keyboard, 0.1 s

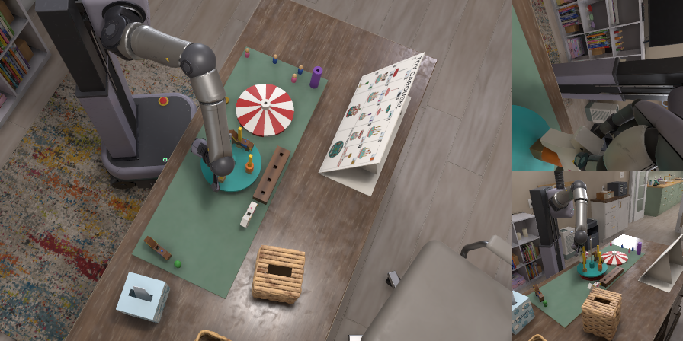R -98 1520 645, 22 86 46, -91 1 42, 8, tips 13 24 104, 13 51 105, 6 38 52, -8 37 47. Base. Camera 1671, 3 93 35, 100 -4 0

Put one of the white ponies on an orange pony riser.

> a1 r1 s1 x8 thumb -1 -7 2 index -2 6 2
